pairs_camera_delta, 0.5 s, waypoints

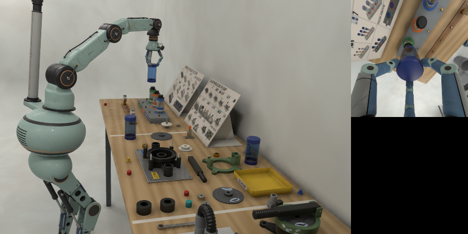R -150 -342 2217, -6 95 29, -97 2 -25, 51, tips 0 -33 146, 30 18 146, -28 17 146. Base. Camera 641, 5 -95 -30

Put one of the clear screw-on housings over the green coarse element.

position x=+8 y=+24 z=+4 rotation rx=+0.1 ry=-2.4 rz=-0.8 grip=-15 thumb thumb_x=+0 thumb_y=+21 thumb_z=-8 index index_x=-27 index_y=-16 index_z=-12 middle middle_x=+26 middle_y=-16 middle_z=-13
